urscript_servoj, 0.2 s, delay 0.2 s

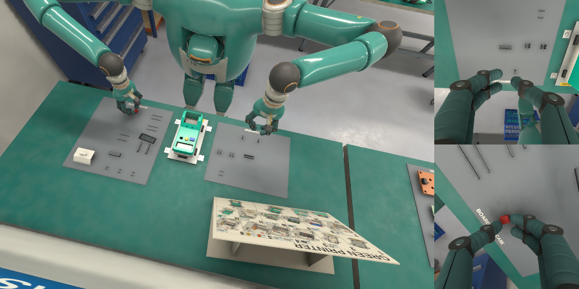R joints 101 81 -101 132 -97 64 -81, 352 -247 27, -2 1 -100, 90 -44 -2, 11, tips 0 -15 145, 12 14 146, -12 13 147. L joints 106 86 -79 122 -77 84 -31, 411 262 168, 0 0 -100, 0 -100 0, 12, tips 0 15 146, 12 -14 147, -12 -14 147. Torso joints 440. Base. Camera 815 156 761, -46 -3 -89, -21 98 8
servoj([1.7627, 1.4211, -1.7594, 2.3053, -1.6934, 1.1182, -1.4186]) # right
rq_move(232) # right
set_thumb([0.000, -0.015, 0.145]) # right
set_index([0.012, 0.014, 0.146]) # right
set_middle([-0.012, 0.013, 0.147]) # right
servoj([1.8423, 1.5060, -1.3797, 2.1251, -1.3404, 1.4676, -0.5479]) # left
rq_move(231) # left
set_thumb([0.000, 0.015, 0.146]) # left
set_index([0.012, -0.014, 0.147]) # left
set_middle([-0.012, -0.014, 0.147]) # left
set_torso([0.440])
set_base([0.000, 0.000, 0.0000])

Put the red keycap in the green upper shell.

servoj([1.7576, 1.4179, -1.7607, 2.3034, -1.6995, 1.1149, -1.4156]) # right
rq_move(250) # right
set_thumb([0.000, -0.013, 0.146]) # right
set_index([0.012, 0.013, 0.146]) # right
set_middle([-0.012, 0.005, 0.147]) # right
set_thumb([0.000, 0.015, 0.145]) # left
